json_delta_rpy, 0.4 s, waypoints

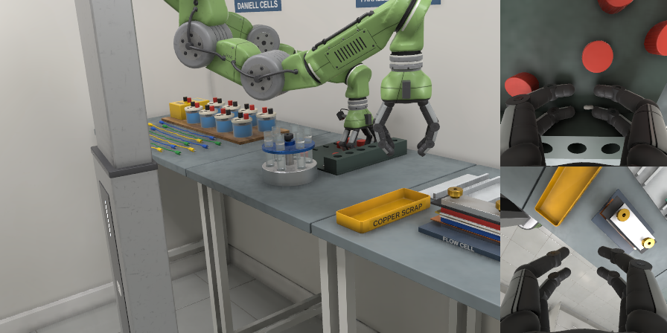R 338 -527 205, 0 0 -100, 79 -61 0, 42, tips 19 -28 146, 18 29 146, -18 29 147, -18 -29 147. L 620 44 5, 1 -6 -100, 99 17 0, 24, tips 18 21 130, 18 -20 130, -18 -20 131, -18 20 131. Base. Camera -345 -1391 508, 36 89 -29, 91 -40 -8

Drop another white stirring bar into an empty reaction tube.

{"right": {"position": {"x": -0.2, "y": 0.3, "z": 0.6}, "rotation": {"roll": 0.1, "pitch": -0.1, "yaw": 0.1}, "thumb": {"thumb_x": 0.0, "thumb_y": 0.7, "thumb_z": 0.0}, "index": {"index_x": 0.0, "index_y": 0.0, "index_z": 0.2}, "middle": {"middle_x": 0.0, "middle_y": 0.3, "middle_z": 0.2}, "ring": {"ring_x": 0.0, "ring_y": -0.6, "ring_z": 0.0}}, "left": {"position": {"x": -9.2, "y": 4.0, "z": 0.0}, "rotation": {"roll": 0.5, "pitch": 0.2, "yaw": 0.5}, "thumb": {"thumb_x": 0.0, "thumb_y": -0.1, "thumb_z": 0.0}, "index": {"index_x": 0.0, "index_y": -0.5, "index_z": 0.0}, "middle": {"middle_x": 0.0, "middle_y": -0.2, "middle_z": 0.4}, "ring": {"ring_x": 0.0, "ring_y": 0.1, "ring_z": -0.1}}, "base": {"forward": 0.1, "left": -0.2, "turn_left": 0.0}}
